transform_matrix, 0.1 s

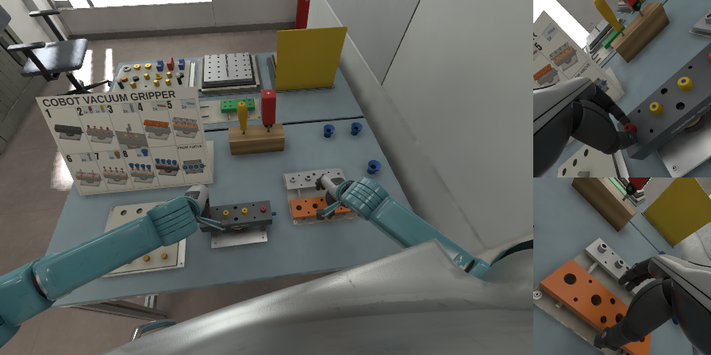R 360 -285 50, 0 0 -100, 98 -18 0, 80, tips 15 -1 125, 24 94 125, 6 94 125. L 400 49 91, 0 0 -100, -98 18 0, 4, tips 15 -32 124, 16 -59 125, 7 -44 66. Base. Head -17 56. Camera 88 -21 673, 53 -17 -83, -30 -96 0
right matrix: 0.176 0.984 -0.001 0.360 0.984 -0.176 0.000 -0.285 -0.001 -0.001 -1.000 0.050; gripper: 0.080; thumb: 0.015 -0.001 0.125; index: 0.024 0.094 0.125; middle: 0.006 0.094 0.125
left matrix: -0.179 -0.984 0.001 0.400 -0.984 0.179 0.001 0.049 -0.001 0.000 -1.000 0.091; gripper: 0.004; thumb: 0.015 -0.032 0.124; index: 0.016 -0.059 0.125; middle: 0.007 -0.044 0.066
base: 0.000 0.000 0.000
head: -0.301 0.977

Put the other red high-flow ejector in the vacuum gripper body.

right matrix: 0.176 0.984 -0.001 0.361 0.984 -0.176 0.000 -0.286 -0.001 -0.001 -1.000 0.050
left matrix: -0.179 -0.984 0.001 0.400 -0.984 0.179 0.001 0.049 -0.001 0.000 -1.000 0.090; gripper: 0.005; thumb: 0.015 -0.031 0.124
head: -0.298 0.975
